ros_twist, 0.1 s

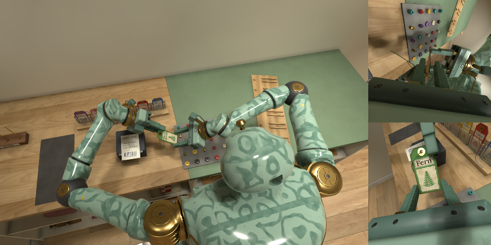R 427 123 130, 24 76 -60, 95 -31 -1, 49. L 468 181 164, -25 -78 -57, -18 -55 82, 20. Base. Camera 28 221 964, 48 -15 -86, -26 -97 2

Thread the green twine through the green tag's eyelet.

right_twist: {linear: {x: 0.000, y: 0.000, z: 0.000}, angular: {x: 0.00, y: 0.00, z: 0.00}}
right_gripper: {position: 0.040}
left_twist: {linear: {x: 0.000, y: 0.000, z: 0.000}, angular: {x: 0.00, y: 0.00, z: 0.00}}
left_gripper: {position: 0.000}
cmd_vel: {linear: {x: 0.000, y: 0.000}, angular: {z: 0.00}}
